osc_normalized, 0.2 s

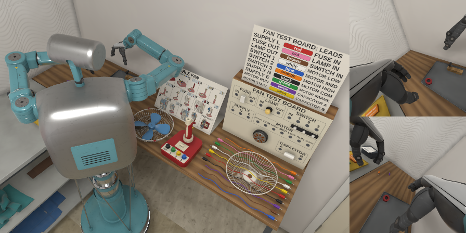R 536 -221 288, 3 13 -99, 85 52 10, 96, tips 15 -12 123, 21 105 124, 4 107 125. L 493 -44 271, 11 -32 -94, -95 -31 0, 42, tips 15 -18 124, 21 -76 125, 4 -76 125. Base. Camera -961 -78 1281, 66 -23 -71, -30 -95 2

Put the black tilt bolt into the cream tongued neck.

[0.000, 0.000, 0.000, 0.000, 0.000, 0.000, -1.00, 0.000, 0.000, 0.000, 0.000, 0.000, 0.000, 0.000, 0.000, 0.000, 0.000, 0.000, 0.000, 0.000, 0.000, 0.000, 0.11, 0.000, 0.000, 0.000, 0.000, 0.000, 0.000, 0.000, 0.000, 0.000, 0.148, 0.125, 0.103]
